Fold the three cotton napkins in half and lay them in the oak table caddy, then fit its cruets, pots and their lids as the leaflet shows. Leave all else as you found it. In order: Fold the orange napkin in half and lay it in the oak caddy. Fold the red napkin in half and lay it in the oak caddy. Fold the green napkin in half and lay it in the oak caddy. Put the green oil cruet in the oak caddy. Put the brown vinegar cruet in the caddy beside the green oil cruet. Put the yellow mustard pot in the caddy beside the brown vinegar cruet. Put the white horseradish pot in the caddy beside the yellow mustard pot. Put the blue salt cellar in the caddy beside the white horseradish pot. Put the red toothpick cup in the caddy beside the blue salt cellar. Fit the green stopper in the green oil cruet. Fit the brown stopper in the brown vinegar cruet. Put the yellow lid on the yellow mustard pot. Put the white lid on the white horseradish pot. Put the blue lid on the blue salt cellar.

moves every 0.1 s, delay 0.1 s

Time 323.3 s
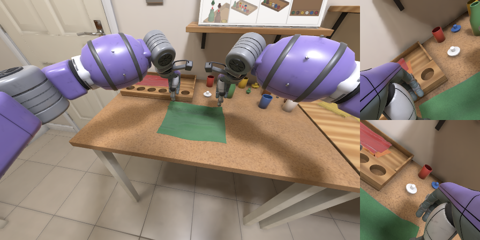C542 R538572358500600501518499598042t515519625i521575626m504575625r487576622e586530280 L493572367500600500483500401043t515482624i521424625m504423625r488423622e426534301 E508542

R497498481t500499500i500501500m500501500r500501500 L497498481r500498500
R498499487t500497500i500503500m500503500r500503500 L498499487t500502500m500498500r500498500
R499500492r500502500 L499500492
R500500496 L500500496
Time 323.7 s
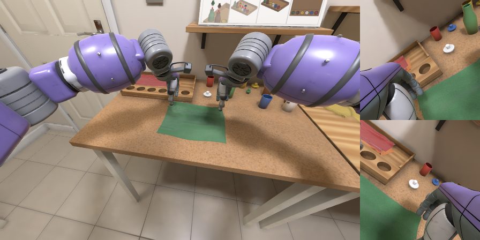C542 R537571351500600501518499598047t515516625i521578626m504578625r487578622e590529277 L491571359500600500483500402049t515485624i521421625m504421625r487421622e421534300 E508542

hold
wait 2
R499502500 L500502500
R499504499 L500505500
R499508498 L500509499e498501499
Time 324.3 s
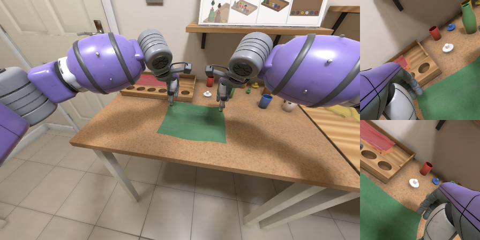C542 R537571351500600500518500598049t515515625i521579626m504579625r487580622e591529277 L491571359500600500483500402049t515485624i521421625m504421625r487421622e420534299 E508542

R499512498r500499500 L501512499500501500500
R498518498499501500500 L501517499
R498521498 L500522499500501500500
R498522498 L500523499
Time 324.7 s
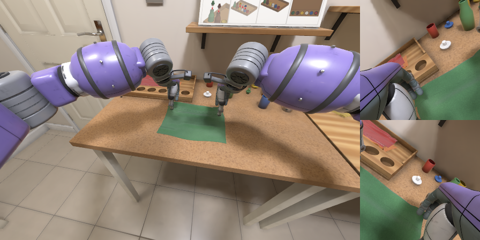C542 R536576350500600500518500598049t515515625i521579626m504579625r487579622e591532277 L492576358500600500482500402049t515485624i521421625m504421625r487421622e420536299 E508542

R499522498t500501500 L500522499
R500519500 L501519499
R500516500 L500516500
R500510500 L500510500
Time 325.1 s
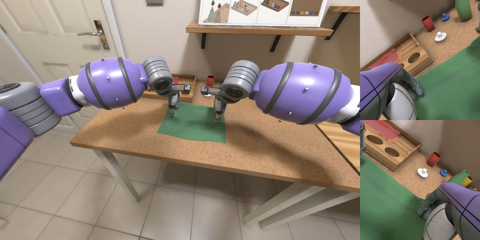C542 R536585349500600499518501598049t515515625i521579626m504579625r487579622e590536277 L492585358500600500481500402049t515485624i521421625m504421625r487421622e420541299 E508542

R500506500 L500506500
hold
hold
Rt500502500i500498500m500498500r500498500 Lt500499500r500502500
